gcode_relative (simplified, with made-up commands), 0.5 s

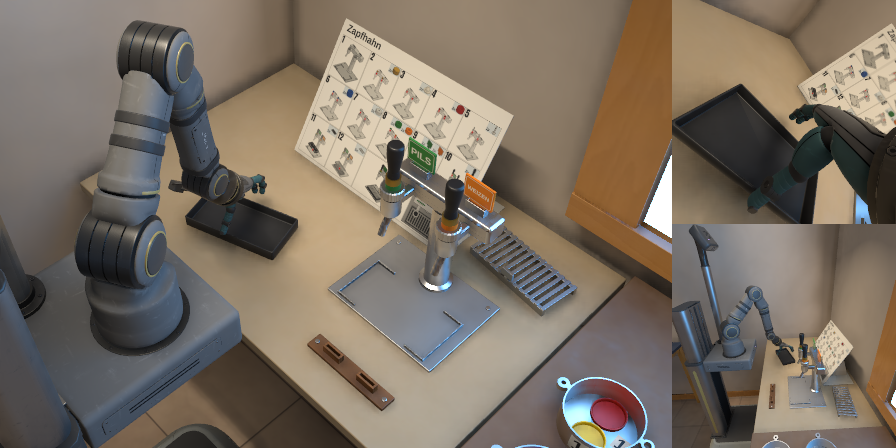R 387 172 39, 0 0 -100, 95 30 0, 81, tips 13 -21 97, 18 100 96, 4 104 95. Base. Camera -259 -740 1198, 48 48 -73, 72 -70 1

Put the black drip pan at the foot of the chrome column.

G91 G1 X0.9 Y0.2 Z-24.7
